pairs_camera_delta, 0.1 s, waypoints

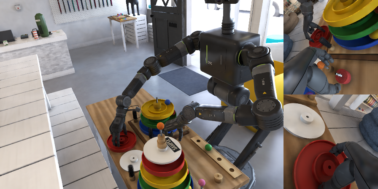R -118 260 1269, 10 87 48, -43 47 -77, 85, tips 15 -4 125, 24 96 125, 6 96 125, -10 40 65, -21 39 59. L 164 223 1140, 10 87 48, 89 13 -44, 56, tips 15 -11 125, 24 -82 126, 7 -82 125, -10 -40 66, -22 -39 60. Base. Camera 845, -10 -87 -48

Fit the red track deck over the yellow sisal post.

R: position x=-1 y=+1 z=+0 grip=-16 thumb thumb_x=+0 thumb_y=+23 thumb_z=+2 index index_x=-1 index_y=-11 index_z=+2 middle middle_x=+0 middle_y=-10 middle_z=+0 ring ring_x=+0 ring_y=+0 ring_z=-3 little little_x=+0 little_y=+0 little_z=-2 | L: position x=+0 y=+0 z=+0 rotation rx=+0.0 ry=+0.2 rz=+0.1 grip=+1 thumb thumb_x=+0 thumb_y=+0 thumb_z=+0 index index_x=+0 index_y=+0 index_z=+0 middle middle_x=+0 middle_y=-1 middle_z=+0 ring ring_x=+0 ring_y=+0 ring_z=-1 little little_x=+0 little_y=+0 little_z=+0 | base forward=+0 left=+0 turn_left=+0.0
